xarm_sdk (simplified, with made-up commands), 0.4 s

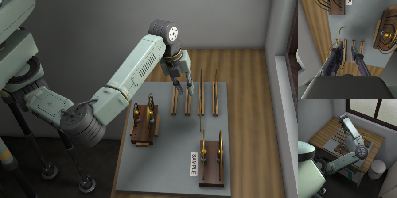R 689 238 198, 21 8 -97, -92 -32 -23, 24. Base. Camera 1046 -574 1126, -36 57 -74, 90 43 -10
arm.set_servo_cartesian([689.1, 237.6, 198.0, -166.9, 0.1, -70.8])
arm.set_gripper_position(170)
base.move(0.0, 0.0, 0.0)

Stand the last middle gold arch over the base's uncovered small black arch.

arm.set_servo_cartesian([729.8, 252.8, 169.6, -165.8, 0.0, -70.3])
